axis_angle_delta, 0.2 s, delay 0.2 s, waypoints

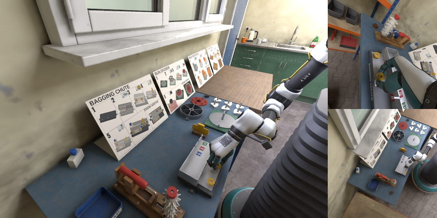R 347 -332 52, 1 0 -100, 94 -33 1, 21, tips 18 30 124, 24 66 125, 6 66 125, -10 43 56, -22 41 51. Base. Camera 798 -217 586, -59 -59 -55, -73 69 4

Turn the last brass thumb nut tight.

position: -0.1 -0.2 -0.1; rotation: -0.01 0.01 1.00 39.0; gripper: 3.6; thumb: -0.3 -0.9 0.0; index: 0.0 0.7 0.0; middle: 0.0 0.5 0.0; ring: 0.0 -0.2 0.6; little: 0.0 -0.1 0.3
base: 0.0 0.1 0.0
